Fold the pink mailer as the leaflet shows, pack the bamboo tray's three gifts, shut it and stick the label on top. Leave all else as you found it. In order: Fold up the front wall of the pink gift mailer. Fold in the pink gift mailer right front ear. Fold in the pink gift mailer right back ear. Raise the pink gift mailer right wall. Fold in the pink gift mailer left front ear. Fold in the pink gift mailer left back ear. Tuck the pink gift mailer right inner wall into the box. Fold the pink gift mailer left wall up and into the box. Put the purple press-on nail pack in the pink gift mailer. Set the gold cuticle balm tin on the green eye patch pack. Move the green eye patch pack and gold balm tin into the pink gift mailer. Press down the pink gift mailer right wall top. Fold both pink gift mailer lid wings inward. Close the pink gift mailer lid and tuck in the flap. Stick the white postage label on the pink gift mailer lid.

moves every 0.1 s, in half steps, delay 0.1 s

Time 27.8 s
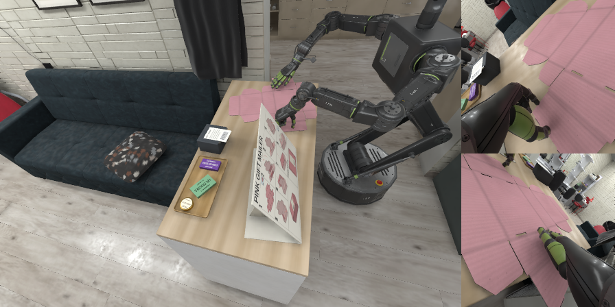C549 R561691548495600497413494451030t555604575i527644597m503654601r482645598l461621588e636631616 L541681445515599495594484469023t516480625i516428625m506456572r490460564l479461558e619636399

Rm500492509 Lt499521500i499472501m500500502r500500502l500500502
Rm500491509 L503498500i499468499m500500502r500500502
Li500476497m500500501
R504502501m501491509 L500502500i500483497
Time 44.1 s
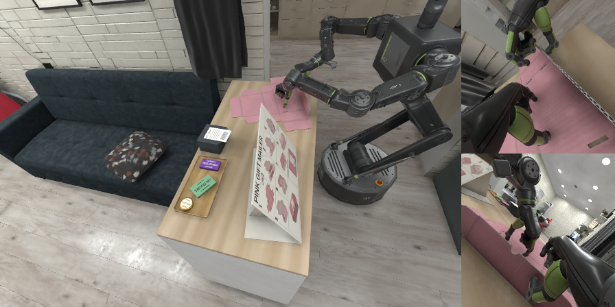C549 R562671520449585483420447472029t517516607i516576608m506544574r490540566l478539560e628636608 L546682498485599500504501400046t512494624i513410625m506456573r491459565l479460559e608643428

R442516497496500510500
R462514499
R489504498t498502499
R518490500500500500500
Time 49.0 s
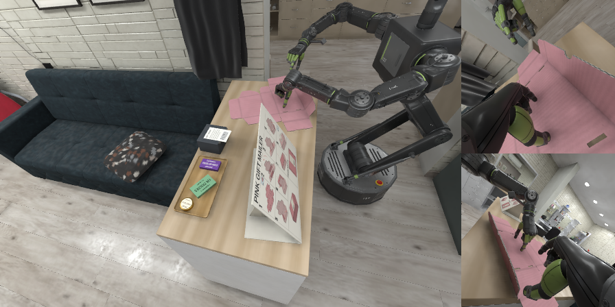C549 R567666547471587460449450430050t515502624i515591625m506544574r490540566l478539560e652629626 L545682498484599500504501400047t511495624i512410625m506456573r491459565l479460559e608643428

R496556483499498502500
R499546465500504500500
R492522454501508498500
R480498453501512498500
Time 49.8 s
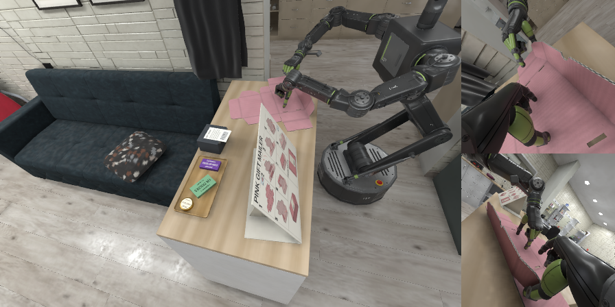C549 R558674535469587461446450432051t516501624i515591625m506544574r490540566l478539560e638629618 L545682498484599500504501400047t511495624i512410625m506456573r491459565l479460559e608643428

R471488448502472501500t498503500
R489490445502468501500
R503494447504464501500t499504500
R512496452508464499500
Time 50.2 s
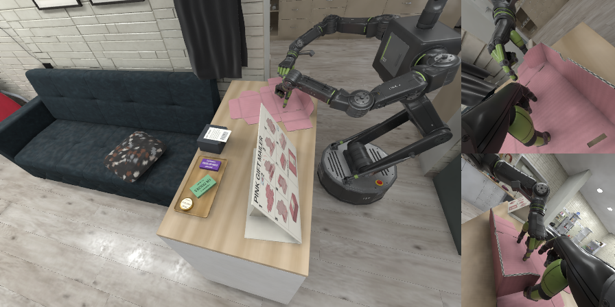C549 R554671524478587456462451422050t514502624i515591625m506544574r490540566l478539560e629636609 L545682498485599500504501400047t511495624i512410625m506456573r491459565l479460559e608643428

R518498458511466499500t501503500
R523500461513466498500
R527506463514466499500i500505500e471486467
R529508470516468500500
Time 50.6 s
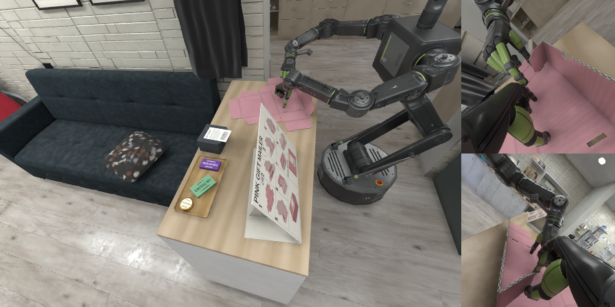C549 R558671517489590458482457412048t514504624i515589625m506544574r490540566l478539560e624637604 L545682498485599500504501400047t511495624i512410625m506456573r491459565l479460559e608643428

R532508475516470500500t501501501
R534512476514470499500t502501501
R534516479513476500500
R536520483511480502500
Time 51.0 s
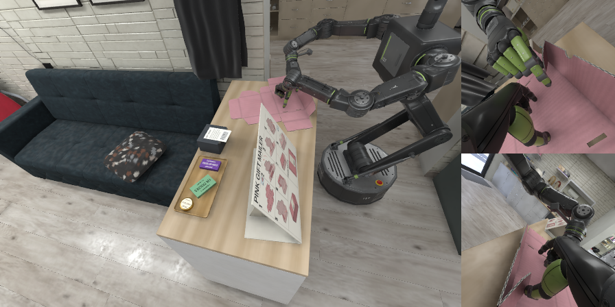C549 R565673511497594467504467406049t514504625i515591625m506544574r490540566l478539560e619634598 L545682498485599500504501400047t511495624i512410625m506456573r491459565l479460559e608643428

R525514490507488501500
Rt501500500
R488494505497510497500t503500500
R464482517490524496500
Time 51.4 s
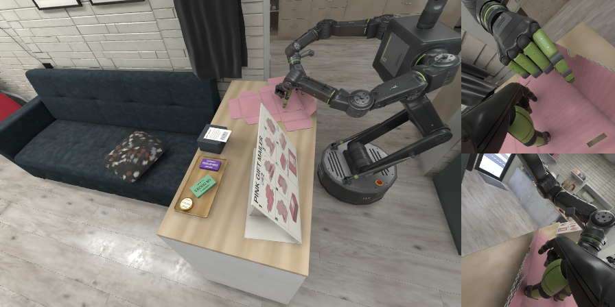C549 R570676509499596472514472405049t514503625i515591625m506544574r490540566l478539560e618634596 L545682498485599500504501400047t511495624i512410625m506456573r491459565l479460559e608643428

R454476526486532498500e516496524
R458480530484534500500
R468484531484534500500
R473488532486534501500t499499500
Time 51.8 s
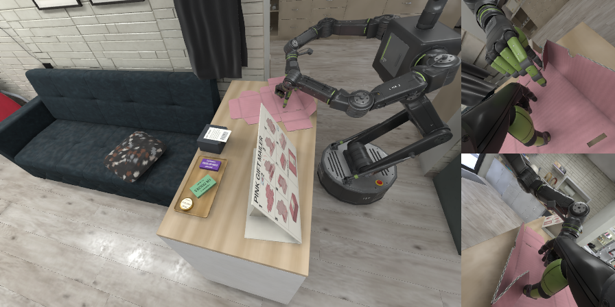C549 R562672514494593464494464407049t516504625i515591625m506544574r490540566l478539560e621634601 L545682498485599500504501400047t511495624i512410625m506456573r491459565l479460559e608643428

R478492534487534500500
R482494540489534501500
R488492550487534502500
R496488560489532504500e549490548
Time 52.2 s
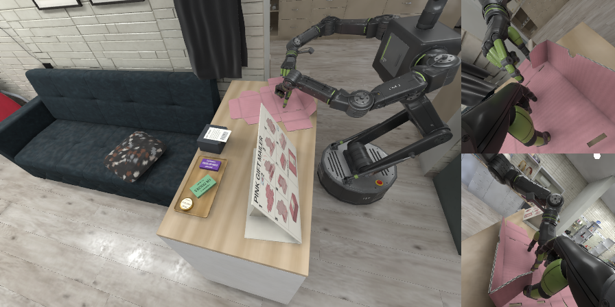C549 R556669523482589458468454417049t515503625i515591625m506544574r490540566l478539560e631635611 L545682498485599500504501400047t511495624i512410625m506456573r491459565l479460559e608643428

R498488546492522503500 Le503506500
R498492517
R497498500
hold
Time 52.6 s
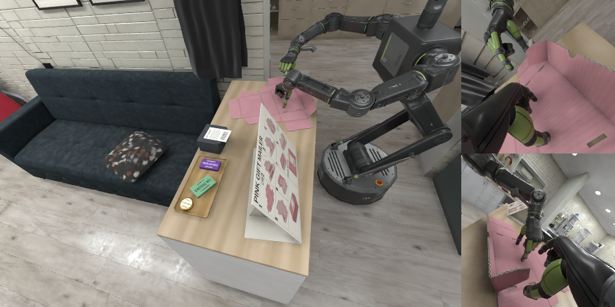C549 R556667531474586456458449425049t515503625i515591625m506544574r490540566l478539560e636633616 L545682498484599500504501400047t511495624i512410625m506456573r491459565l479460559e608642428

hold
R461510508513502498500i500498499
R422518520522502496500t500505496i500490487
R407520522525502495500t500509489i501488482
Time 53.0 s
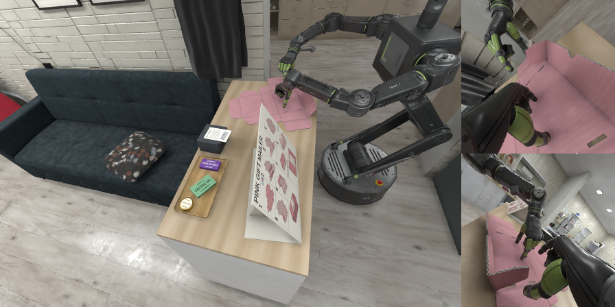C549 R553668532475588460457452423049t515503625i515590625m506544574r490540566l478539560e634632614 L545682498484599500504501400047t511495624i512410625m506456573r491459565l479460559e608642428

R407522522528504495500t500512483i501490485
R409522522530504496500t501509486i501498494
R411522521527504497500t500503492i500499499e440488414
R425526517523502498500t499499500i500498499l501500499e451496416
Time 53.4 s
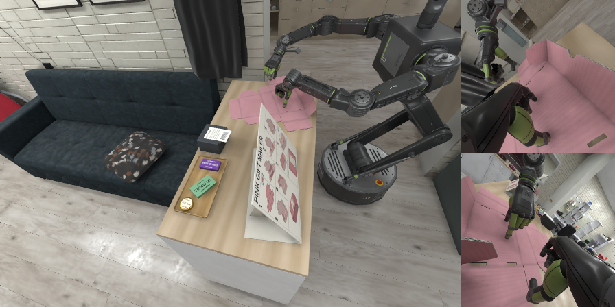C549 R530674539478596481454472416029t516516608i516577608m506544574r490540566l478539560e617630594 L545682498485599500504501400047t511495624i512410625m506456573r491459565l479460559e608642428

R444532513517502499500t500501499i500499500l501500500e462504425
R469544505511502499500
R489544498
R500528497
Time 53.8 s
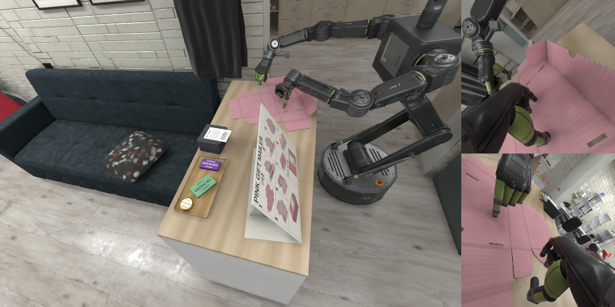C549 R521681541479597490453481414028t516517607i516576608m506544574r490540566l479539560e612632583 L545682498485599500504501400047t512495624i512410625m506456573r491459565l479460559e608642428

R501510498
R498506499
R498512499
R500516497
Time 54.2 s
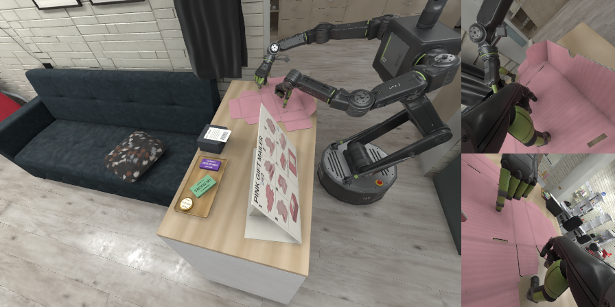C549 R521685541479597491453482414027t516518607i516576608m506544574r490540566l479539560e612634583 L545682498485599500504501400047t511495624i512410625m506456573r491459565l479460559e608642428

R500516494
R502512489
R502512483
R500512479t501499500
